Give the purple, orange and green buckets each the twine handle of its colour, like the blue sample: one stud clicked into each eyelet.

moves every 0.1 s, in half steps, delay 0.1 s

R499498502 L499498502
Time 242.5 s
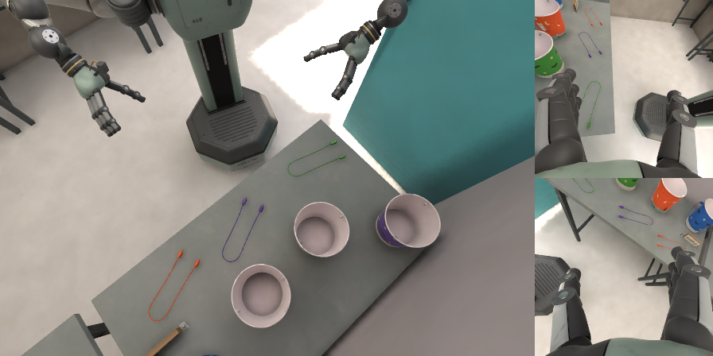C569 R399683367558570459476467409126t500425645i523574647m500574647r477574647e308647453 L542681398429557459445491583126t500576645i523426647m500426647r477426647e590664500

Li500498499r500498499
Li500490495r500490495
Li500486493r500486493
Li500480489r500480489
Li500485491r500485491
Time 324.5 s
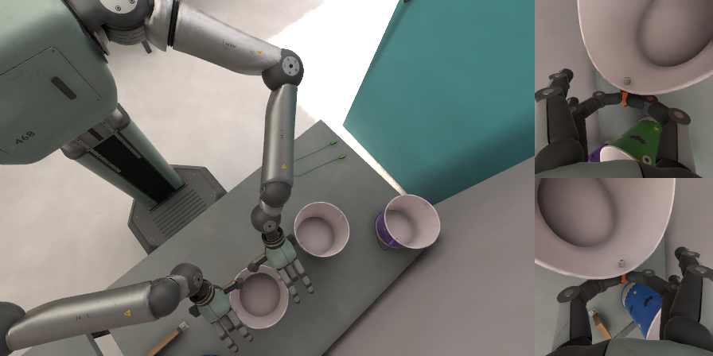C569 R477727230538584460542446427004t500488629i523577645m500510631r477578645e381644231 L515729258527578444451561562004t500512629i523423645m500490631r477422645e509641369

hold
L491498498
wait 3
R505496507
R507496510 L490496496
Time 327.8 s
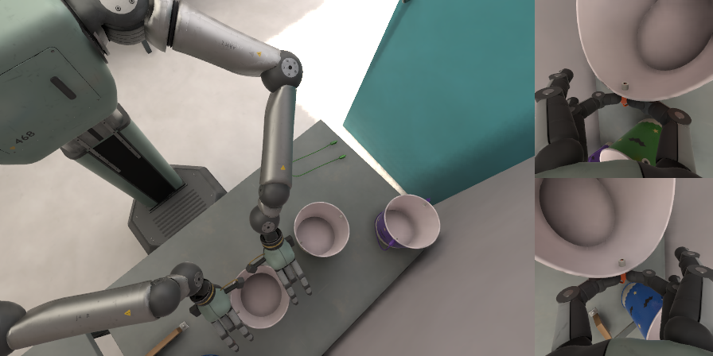C569 R477727231538584461542446427007t500486629i523577645m500511631r477578645e381644231 L514729257526578443451561562007t500514629i523423645m500489631r477422645e508642369

Rt500493499i500510495m500508499r500510495 Lt500508500i500492496m500493500r500492496
Rt500493500i500516491r500514492 Lt500507500i500486493m500492499r500486492
Rt500496500i500514492m500505500r500514492 Lt500504500i500486492m500495500r500481488
Ri500514491r500513491 Lt500501500i500484490m500498500r500487491
Ri500510493r500511492 Li500488491r500489492
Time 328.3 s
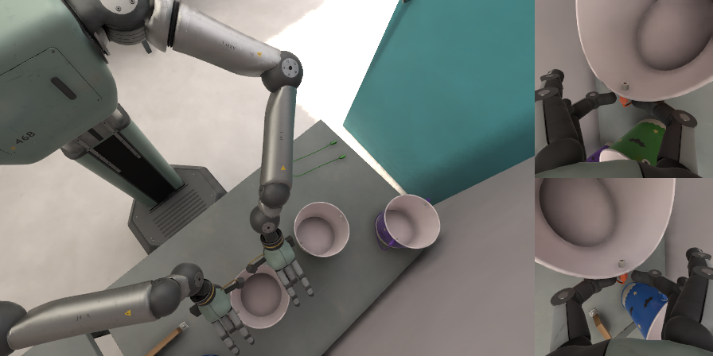C569 R478727231538584461542446427020t500480629i523593636m500518631r477593637e381644231 L514729257526578443451561562020t500520629i523409638m500482631r477406636e508642369

Ri500507494r500508494 Li500491493
Lr500496496
Ri500502498r500502498
Ri500502499 Lr500499499
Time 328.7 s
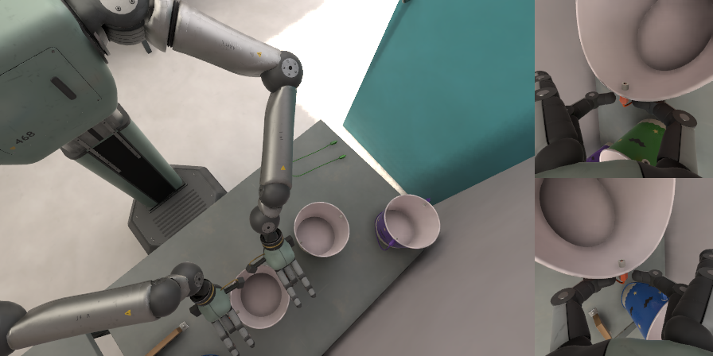C569 R477727231538584461542446427021t500480629i523601630m500518631r477601631e381644231 L514729257526578443451561562021t500520629i523399631m500482631r477399631e508642369

Rr500502498
Rr500503497 Li500499499r500497498
Lr500496497
R492490503t500501500m500498499r500502498 L496492507t500499499m500502499r500498498
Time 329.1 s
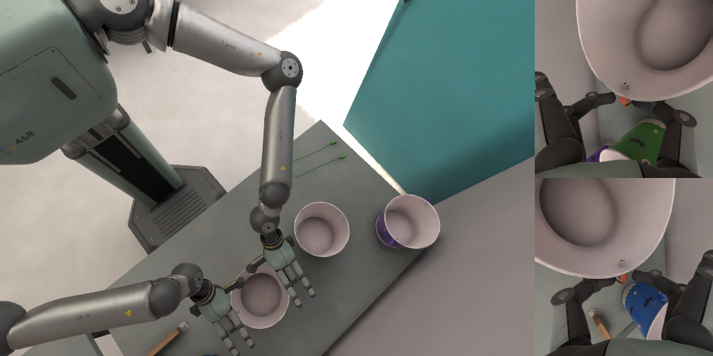C569 R477727231538584461542446427021t500480629i523603629m500518631r477600631e381644231 L514729257526578443451561562021t500520629i523398630m500482631r477399631e508642369

R482476508t500504498i500498502m500493497r500501499 L494480516t500496498i500501500m500507497r500501501
R467464513t500501500i500499500m500498499r500502498 L490470526t500499499i500499499m500502499r500500499
R448458515m500501501r500504496e468492479 L482464535t500495498i500501500m500507497r500501501
R427460514500498500500i500501499r500504496e452490472 L471464547500498497500t500501501i500497498m500498502r500497497
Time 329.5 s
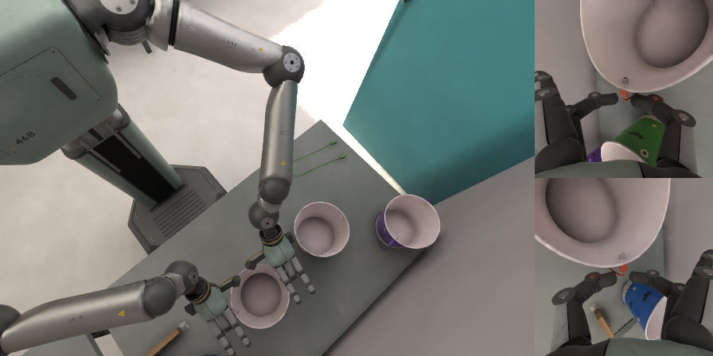C569 R473722233538584461542446427015t500482628i523601631m500515629r477599632e376643228 L513724261526578443451561562015t500518628i523401633m500486629r477400632e510639375

R410464509500494503500i500502498r500503497e436490469 L458464554499496499500i500496496m500497502
R397472506500492503500e424490468 L447468557499494499500
R394478503500490503500i500504496r500502498 L440472559499492499500t500501501i500496496
R391484500500490503500i500503498 L436476561497492497500e499492537
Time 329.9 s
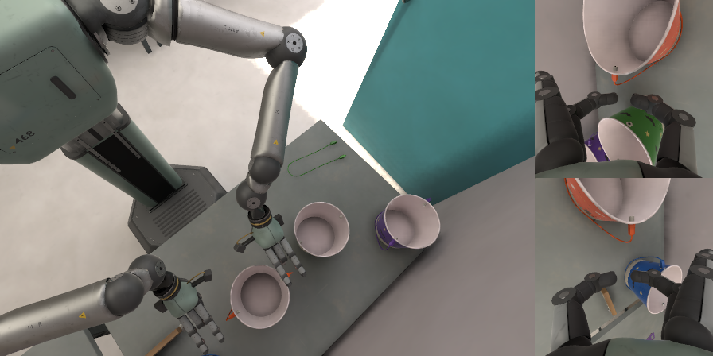C569 R453715235539584462546446429018t500481629i523599633m500517631r477599633e359641221 L504717273529577444450563560017t500518629i523402633m500484631r477400631e510637385

R392486499500490503500 L436478558497492497500
R394488500500490506500i500504496r500503498 L437482556497492497500
R402488500502492504500i500502498 L443484551499494499500i500496496
R415490501500494503500r500504496 L451486545499496499500
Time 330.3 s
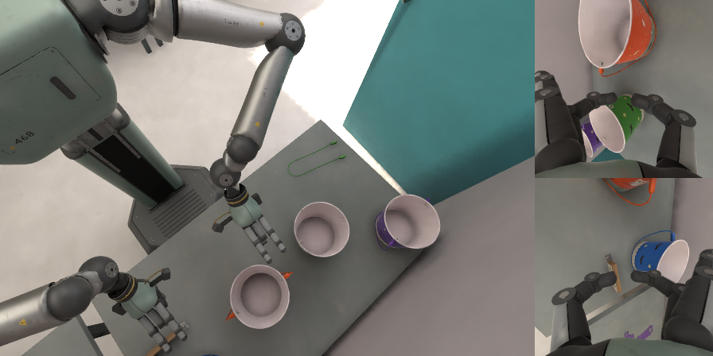C569 R430712235540585465553448433018t500481629i523602630m500517631r477599632e337637217 L491713286534575444448565555018t500519629i523402633m500483631r477400631e509636393

R432492500r500503497e431478499 L462490536i500494494
R455494502500498500500e453480501 L474494525500498500500
R480496501 L489496512
L497500503i500496496
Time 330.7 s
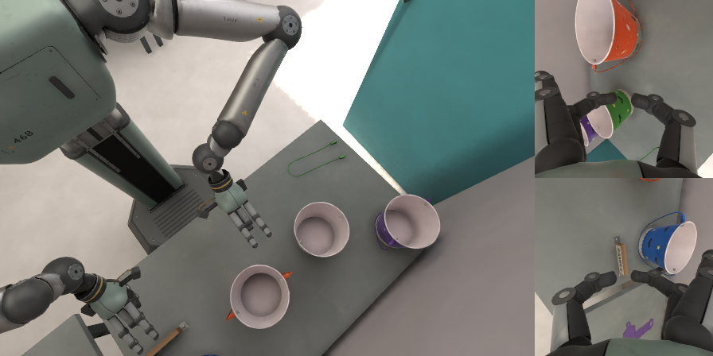C569 R418710235541585466555448435018t500481629i523602629m500517631r477602629e326633217 L484710292535575444447565554018t500519629i523401632m500483631r477400631e509636396

hold
hold
hold
hold
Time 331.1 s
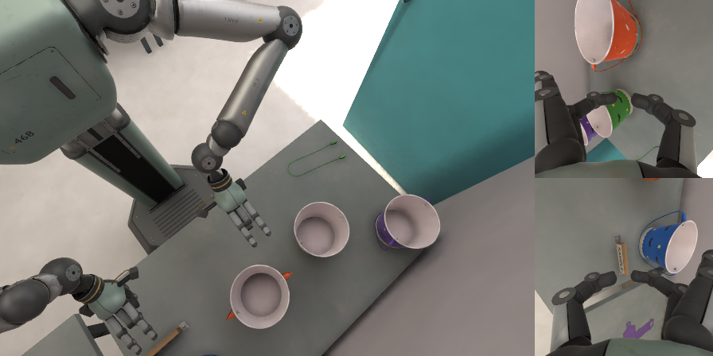C569 R418711234540585466555448434018t500481629i523602629m500517631r477602629e326633217 L484711292535575444447565554018t500519629i523401633m500483631r477400631e509636396

L497498503i500496496
hold
hold
hold
Li500496496e493512507
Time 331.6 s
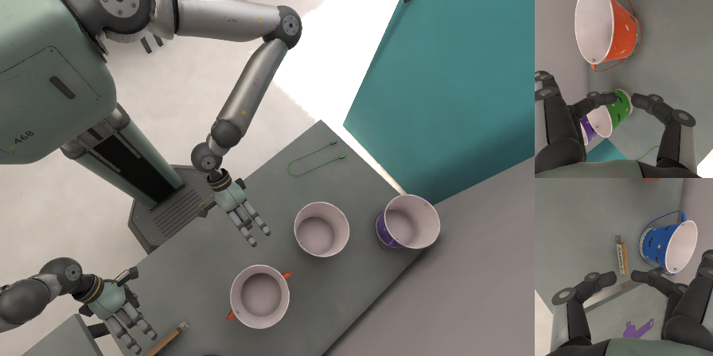C569 R418711234540585466555448435018t500481629i523602629m500517631r477602629e326633217 L484711292535575444447565554018t500519629i523402633m500483631r477400631e509636396

Le482526519
L497500503e477534525
Le474536525
R499498501 Li500496496e473538524
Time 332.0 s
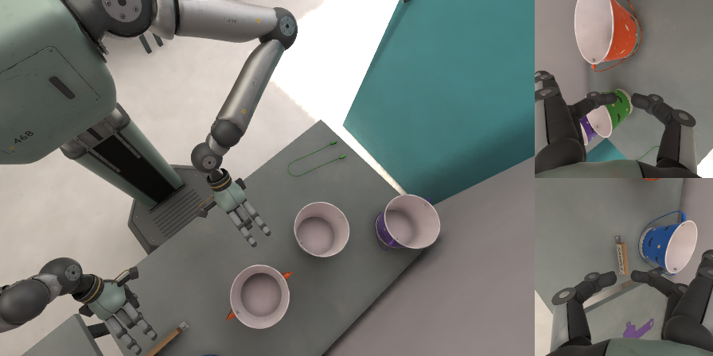C569 R418710234540585466555448435018t500481629i523602629m500517631r477602629e326633217 L484711292535575444447565554018t500519629i523402633m500483631r477400631e504642401

Le471538522
Li500494494e468538523
Le466538523
Le463540523
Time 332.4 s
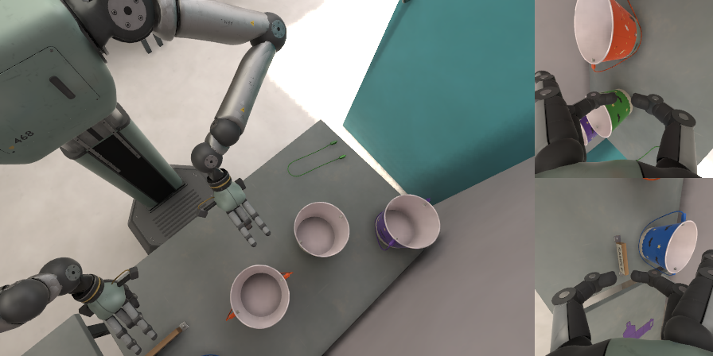C569 R418710234540585466555448435018t500481629i523602629m500517631r477602629e326633217 L484711292535575444447565554018t500519629i523402633m500483631r477400631e497650406

Li500496496e460540520
Le456542519
Le451544518
Le447546516
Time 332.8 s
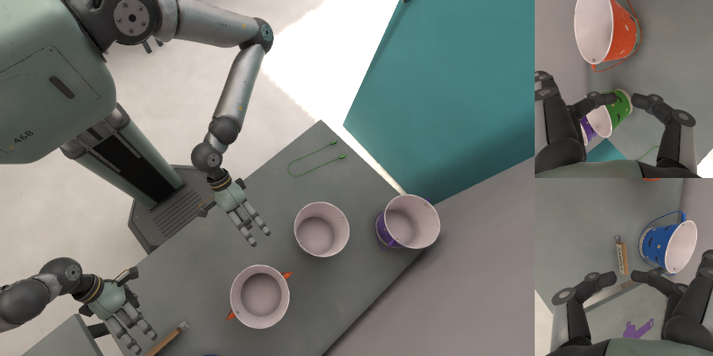C569 R418710234540585466555448435018t500481629i523602629m500517631r477602629e326633217 L484711292535575444447565554018t500519629i523401633m500483631r477400631e487659411

L499498501e441546514
Li500496496e437546513
Le431546510
L499498501e425546505
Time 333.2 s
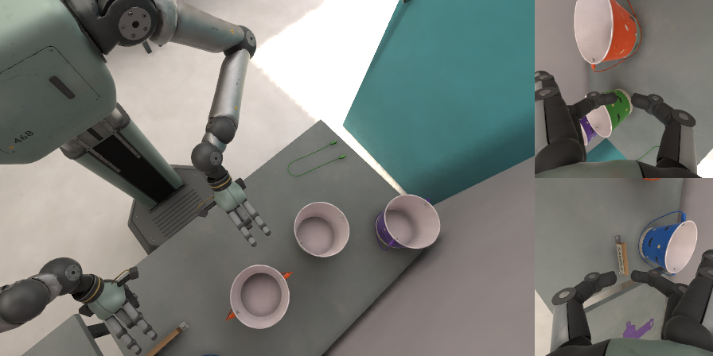C569 R418710234540585466555448435018t500481629i523602629m500517631r477602629e326633217 L484711292535575444447565554018t500519629i523402633m500483631r477400631e474669414

Le421546501
Li500496496e419544496
L499498501e416540491
Le415536487
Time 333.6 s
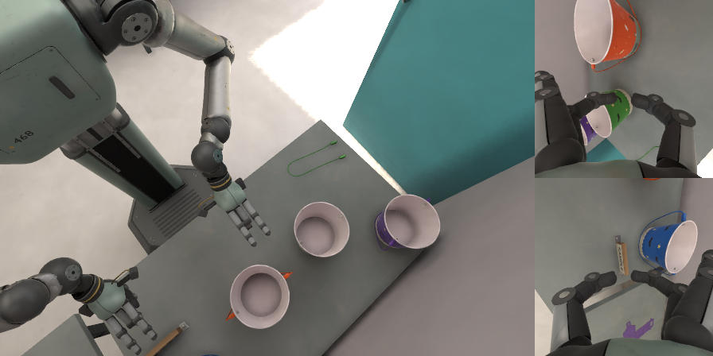C569 R418710234540585466555448435018t500481629i523602629m500517631r477602629e326633217 L484711292535575444447565554018t500519629i523402633m500483631r477400631e456679414

Le414532481
L500500503501500499500i500496496e428524480
Le461512486
hold
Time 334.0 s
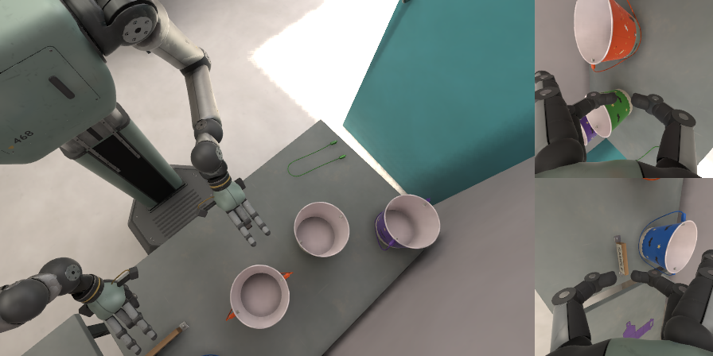C569 R418710234541585466555448434018t500481629i523602629m500517631r477602629e326633217 L483711292535575444447565554018t500519629i523402633m500483631r477400631e441684410

hold
Li500496496
B500503500
B500510500
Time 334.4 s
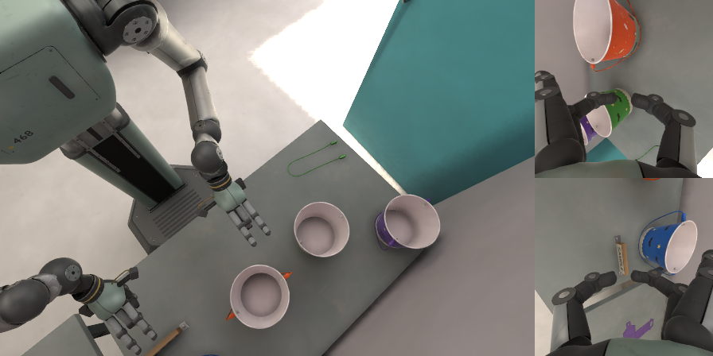C569 R418710234540585466555448434018t500481629i523602629m500517631r477602629e326633218 L484711292535575444447565554018t500519629i523402634m500483631r477400631e441683411

B500518499
Li500496496 B500525499
L505500507 B500532499
B500539499
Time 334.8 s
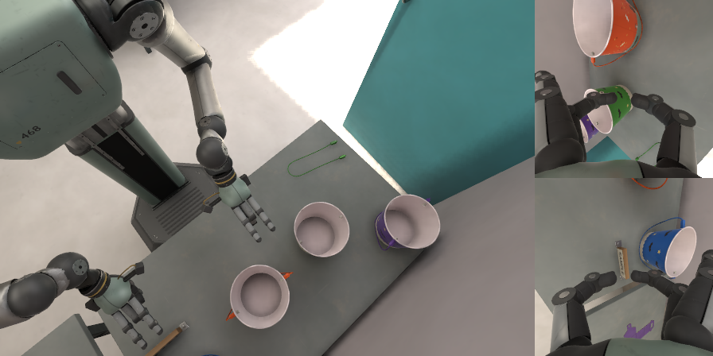C569 R424711240541585466555448434018t500481629i523602629m500517631r477602629e334633224 L490711298535575444447565555018t500519629i523403634m500483631r477400631e449683417

B501545498
Li500496497 B501551498
B500557498
B500560498
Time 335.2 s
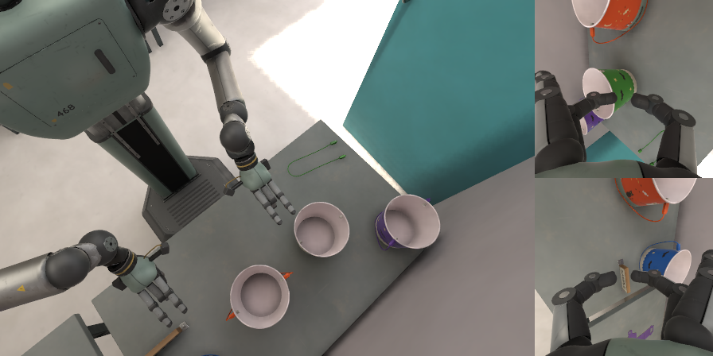C569 R439711253540585466554448434018t500481629i523602629m500517631r477602629e350633239 L505711310535575444448565555018t500519629i523402633m500483631r477400631e466683431

Li500496496 B501563498
B501567497
Li500496497 B500570497
Li500497498 B500572497
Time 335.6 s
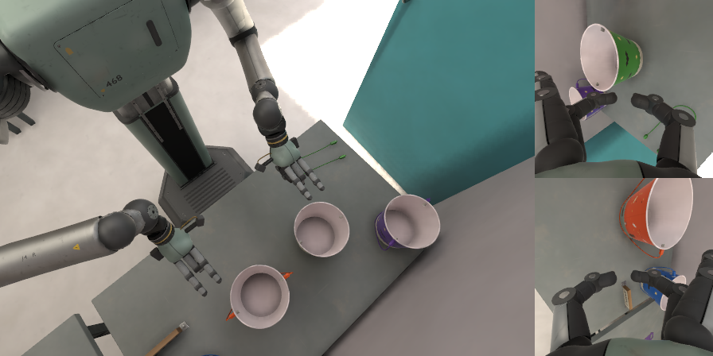C569 R459710271540585466554448434018t500481629i523602629m500517631r477602629e370633258 L526711328534575444448565555018t500519629i523401632m500483631r477400631e489683449

Li500497497 B501572498
B501572498
Li500498498 B500571498
B500570497
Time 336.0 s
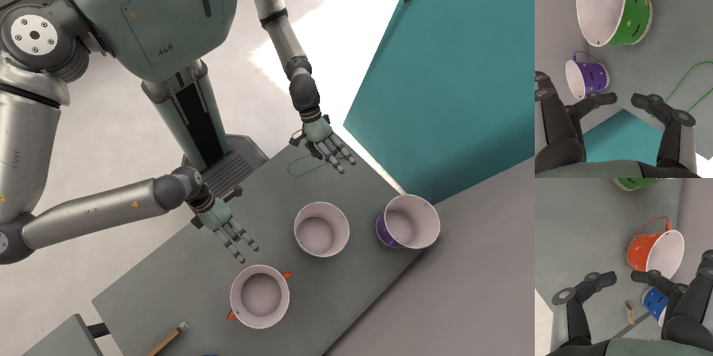C569 R483710291540585465553448433018t500481629i523602629m500517631r477602629e393633278 L550711347534575444448565556018t500519629i523400631m500483631r477400631e513683469

B501567497
B501562498
B500558498
B500555498
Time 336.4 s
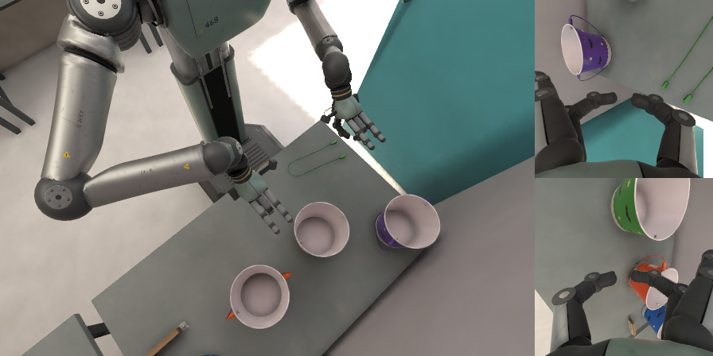C569 R504710309539585465553448433018t500481629i523602629m500517631r477602629e414633297 L572711365533575443449565556018t500519629i523399631m500483631r477400631e535683486

B500549498
B500544499
B500537499
B501530499
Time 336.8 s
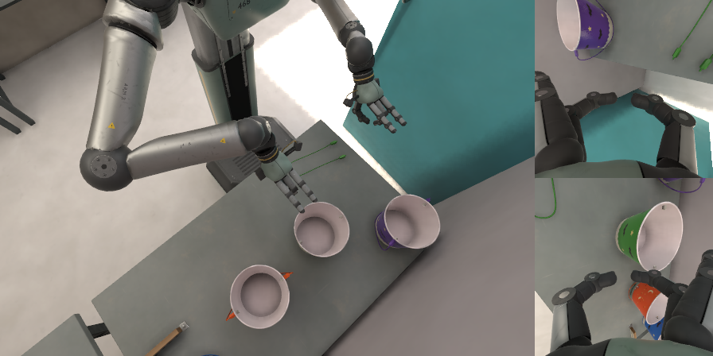C569 R520710322539585465553448433018t500481629i523602629m500517631r477602629e428633309 L587711378533575443449565556018t500519629i523399631m500483631r477400631e550683498

B501522499
B500515499
B500508499
hold
